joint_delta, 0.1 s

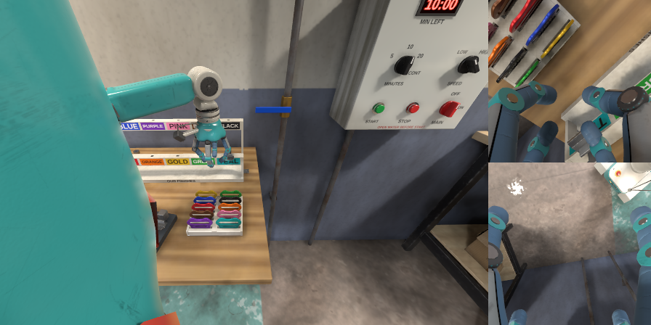R joints 86 42 -48 71 85 -115 -44, 538 -218 520, 0 0 -100, 0 100 0, 126, tips 0 -73 123, 72 0 123, 0 72 123, -72 0 123. L joints -5 47 3 104 46 -97 -31, 313 501 149, 0 1 -100, -79 61 1, 35, tips 0 24 123, 24 0 123, 0 -25 123, -24 0 123. Torso joints 663. Base. Head 55 35. Camera 127 72 455, 47 67 -57, 82 -57 0

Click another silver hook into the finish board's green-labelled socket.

Rt500500500m500500500 L399496522571494531476501t500500500i499500500m500500500r500500500 B500500500
